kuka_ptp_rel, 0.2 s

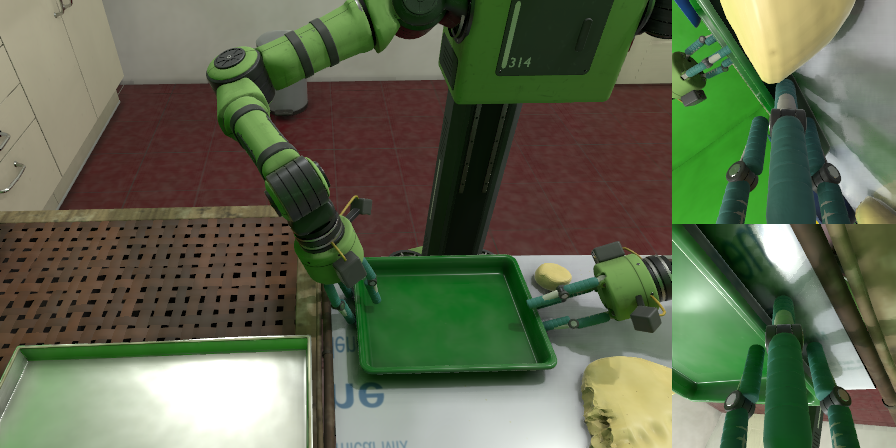R joints 31 70 -38 104 91 -81 24, 415 -319 19, 0 34 -94, 0 -94 -34, 42. L joints 89 27 -132 93 33 26 -49, 451 -57 28, -1 -91 -41, 0 41 -91, 30. Torso joints 627. Camera 903 -370 611, -75 3 -67, 4 100 0

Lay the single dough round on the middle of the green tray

R: PTP_REL {A1 0.32, A2 0.34, A3 0.27, A4 0.15, A5 0.45, A6 -0.47, A7 0.04}
L: PTP_REL {A1 0.84, A2 0.53, A3 -0.57, A4 0.71, A5 -0.18, A6 0.00, A7 0.32}
